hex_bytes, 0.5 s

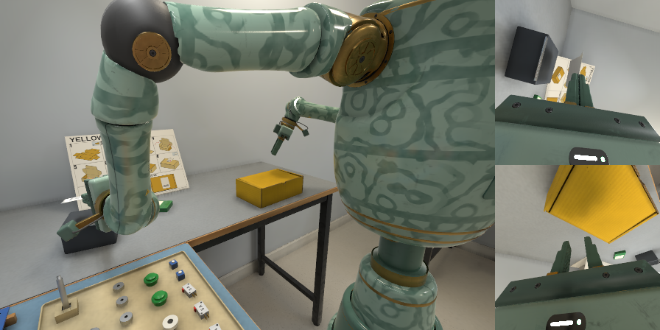R 116 200 998, -43 90 1, -3 0 -100, 26. L -382 210 509, -81 12 58, -10 -99 6, 0. Base. Camera 374, 0 25 97, 100 1 0

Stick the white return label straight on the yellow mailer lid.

800800800800800800C2C62D8207556E082D849FFF800800800
